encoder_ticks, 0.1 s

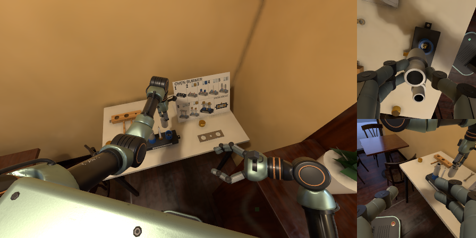R joints -15 22 136 78 -83 29, 329 -78 402, 12 88 -45, 99 -7 12, 56, tips 0 -37 146, 12 36 146, -12 35 147. L joints 37 -3 61 -3 -98 38, 601 205 227, 0 0 -100, -80 -60 0, 23, tips 0 20 145, 12 -19 146, -12 -21 147. Torso joints 930. Base. Head 12 53. Camera 118 10 884, 59 13 -80, 22 -98 0
1880,2300,3596,2941,1105,2381,56,0,-37,146,12,36,146,-12,35,147,2471,2010,2742,2019,931,2485,23,0,20,145,12,-19,146,-12,-21,147,930,0,0,2048,2190,2651

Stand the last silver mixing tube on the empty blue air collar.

1886,2286,3593,2932,1092,2382,56,0,-38,146,12,35,147,-12,36,147,2475,2012,2733,2020,936,2485,8,0,5,140,12,-8,143,-12,-7,142,930,-7,-4,2050,2189,2651
